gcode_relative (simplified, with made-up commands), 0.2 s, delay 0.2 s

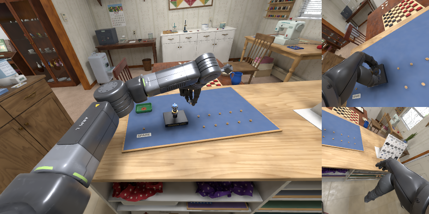R 428 -264 300, 0 0 -100, 100 0 0, 96, tips 15 -12 123, 21 106 124, 4 106 125, -13 107 122, -28 104 102. L 648 211 143, 0 0 -100, -67 -75 0, 19, tips 15 -29 124, 24 -62 125, 6 -64 125, -10 -42 56, -22 -41 51. Base. Head 31 29. Camera 161 53 492, 66 46 -60, 52 -85 -8

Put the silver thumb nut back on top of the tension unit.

T2 G91 G1 X-8.2 Y24.1 Z3.3 A0.2 B0.1 C5.4 S3.8
